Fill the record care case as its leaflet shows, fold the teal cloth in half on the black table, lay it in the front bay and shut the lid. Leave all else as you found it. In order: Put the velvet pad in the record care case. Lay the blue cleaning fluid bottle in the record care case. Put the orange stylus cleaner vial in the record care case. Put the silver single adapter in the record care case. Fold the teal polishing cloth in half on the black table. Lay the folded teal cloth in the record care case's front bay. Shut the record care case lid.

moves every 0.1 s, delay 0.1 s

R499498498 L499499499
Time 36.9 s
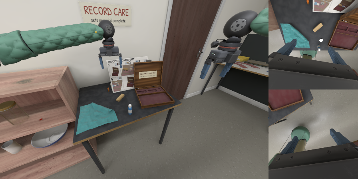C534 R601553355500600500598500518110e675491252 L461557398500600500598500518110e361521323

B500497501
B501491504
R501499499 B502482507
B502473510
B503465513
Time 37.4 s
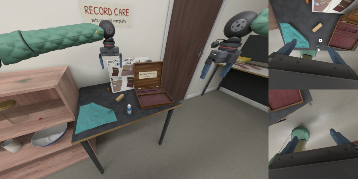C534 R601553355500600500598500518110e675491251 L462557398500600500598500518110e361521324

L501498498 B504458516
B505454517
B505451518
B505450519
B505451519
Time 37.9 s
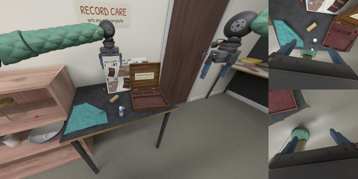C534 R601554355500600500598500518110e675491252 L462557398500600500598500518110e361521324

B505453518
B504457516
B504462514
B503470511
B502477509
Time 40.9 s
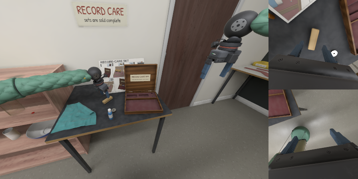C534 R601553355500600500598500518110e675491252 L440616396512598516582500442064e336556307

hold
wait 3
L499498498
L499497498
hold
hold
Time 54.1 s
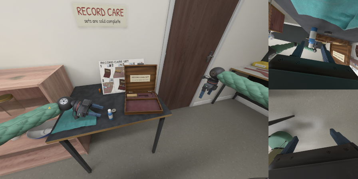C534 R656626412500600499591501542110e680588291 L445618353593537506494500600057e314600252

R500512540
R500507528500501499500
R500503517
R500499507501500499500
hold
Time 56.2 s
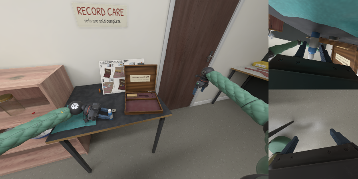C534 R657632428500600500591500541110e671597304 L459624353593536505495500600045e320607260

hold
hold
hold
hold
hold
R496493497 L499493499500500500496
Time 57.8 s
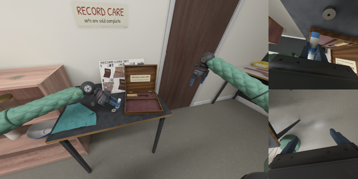C534 R632600416501600500594499533110e676582303 L473611367575566504495500600027e328591289

R467455483500503501500 L525493524499499519500
R469458484500503501500 L523496522499499518500
R469458484500503500500e490493519 L523496522500500518500
R472461485500502500500e494483514 L521497520500500517500
R474463485500502500500e496477511 L519498518500500515500
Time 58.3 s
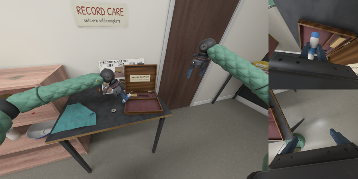C534 R614575407501600500596499527110e674571308 L488609380545589502495500600027e352574321

R475465485500502500500e495474512 L519498518500500514500
R474466486500502501500e496473510 L518499518499500514500
R475466487500502501500e495473511 L518500518499500515500
R475465487500502500500 L519501518500500515500
R475467487500502500500e492472510 L519501517500500514500
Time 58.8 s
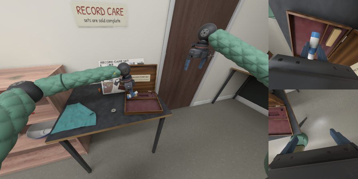C534 R602559400501600500597499524110e673559310 L497609390522598501495500600027e369564334

R474466486500503501500e494467507 L519502517500500514500
R474462485500503501500e492465508 L519502518500500515500
R471460484500502500500e489467511 L521502519500500516500
R472463485500502500500e488469511 L522503521500500517500
R474466486500503500500e488471510 L523504523500500518500
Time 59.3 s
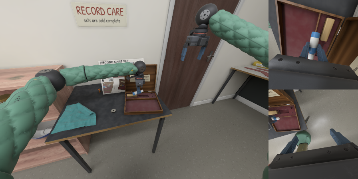C534 R588541393501600500598499519110e670542314 L508612401494600499495500600027e394554346

R480473489e490478508 L523504522500500517500
R487482493e493487506 L521505519500500515500
R493490496e496494504 L516511514500500512500
L509518508500500508500
L504520504500500504500
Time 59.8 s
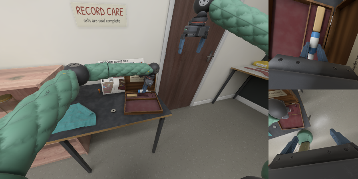C534 R580531390500600500599500517110e666531316 L519617411466594498495500600027e424549352

L501516501
L500508499
hold
hold
L499498499
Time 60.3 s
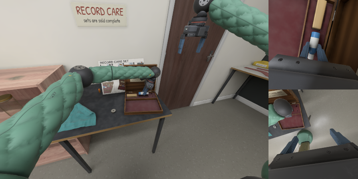C534 R580531390500600500599500517110e666531316 L520623412464593498495500600027e429552353

hold
R499498498500501500500
hold
hold
L500502499
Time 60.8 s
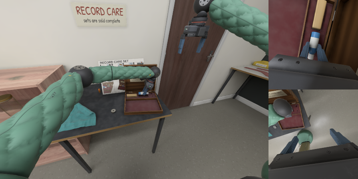C534 R580531389500600500599500516110e666531316 L520623412464593498495500600027e429552353

L500506499
L499508498
L499507498
L499506499
L499504499
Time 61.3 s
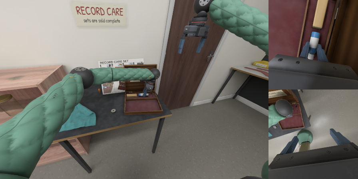C534 R580531389500600500599500516110e666531316 L520627412464593498495500600027e429554353

L500502499
hold
hold
hold
L499498498501500500510
L499498498501500500509
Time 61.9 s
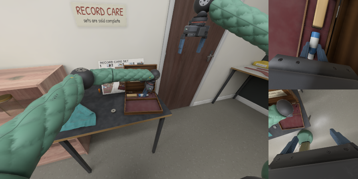C534 R580531389500600500599500516110e666531316 L520629412464593498495500600027e429555353

L499498499
hold
hold
hold
L499493499
R498499499500500500496 L499486498
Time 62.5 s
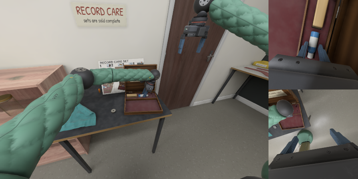C534 R580531389500600500599500516110e666531316 L520628412464593499495499600036e429554353

R494502500e498498502 L496477497500501500500
R489507501501502500500e497494502 L492472495500502500504
R478514502501505500496e494496507 L483476491500504499500
R467520504502507500500 L474484486500507498500
R457524506502508500496 L463491481499509497500
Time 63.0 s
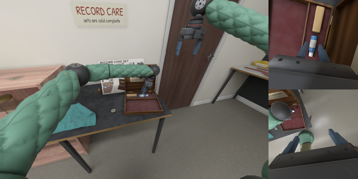C534 R575535391500600501599500513102e664528316 L516618410465594500498499600036e423549352

R451522505502509500500 L457493478499511497500
R450520504502509501496e477497526 L455495476499512497500
R450518504503509501500e474495527 L455495474499512497500
R451516504503509500496e471496529 L456495473499512497500
R448516504503509500500e468497531 L454495473499512497500
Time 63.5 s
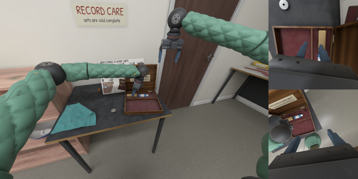C534 R551547394501600505600500496094e654526329 L495615399471595506519500598040e395545346

R448515504502508500496e465497531 L455497474499512497500
R448515504502508500500e463498531 L456498474498512497500
R449515504503509500496e460497530 L456498473498511497500
R449515504503509500500e459498529 L456498472498511497500
R449514504502509500496e457498528 L456498472498512497500
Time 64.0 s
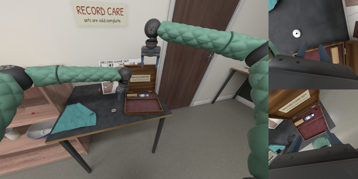C534 R520558397503600510597499477082e632522347 L468614383479597510543500590040e361545328

R448515504502509500500e453499528 L455499471498512497500
R448515504503508500496e453500526 L455500471498512498500
R448514504503508500500e451501525 L456500471498512498500
R448515504502509499496e447501524 L456500470498512497500
R449515503502509499500e446503522 L457501471497512497500
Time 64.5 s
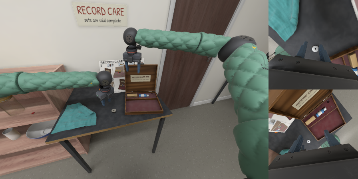C534 R492567401505599513592500461070e608520360 L444614368487598511563500578040e336547305

R449515504502509499496e445505520 L456501471497512498500
R449514505503509500500e445504517 L456501471497512498500
R449515504503509500496e443506515 L456502471497512498500
R451515504502508499500e443507513 L457503472497511499500
R452517506502508499496e442509511 L457504473497512499500
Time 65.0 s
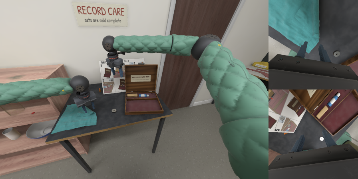C534 R464576403510598515584500446062e580520368 L420616352494599509579500561040e318550276

R452518508502509499500e440511509 L457505473497512498500
R453520510502510499496e439515507 L456505472497512498500
R455522512503510499500e440518505 L456506473497512499500
R458524514503509499497e442519502 L456507474497512499500
R460525517502509499500e441522500 L457507475497512499500
